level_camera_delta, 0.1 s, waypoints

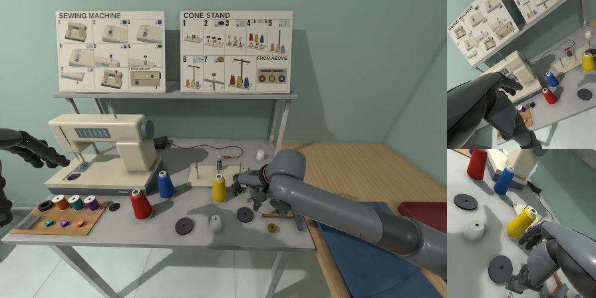R 76 459 384, 1 100 0, -64 1 77, 68, tips 17 5 124, 27 89 124, 6 89 125, -13 40 67. L -315 209 204, 4 100 6, 13 5 -99, 96, tips 17 13 122, 29 -106 123, 6 -107 125, -18 -107 121. Base. Head -3 34. Camera 528, 0 56 83, 100 0 0

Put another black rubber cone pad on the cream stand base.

R500523489499493500501t500500500i500500500m500500500r500500500 L500500501500499500500 E499500
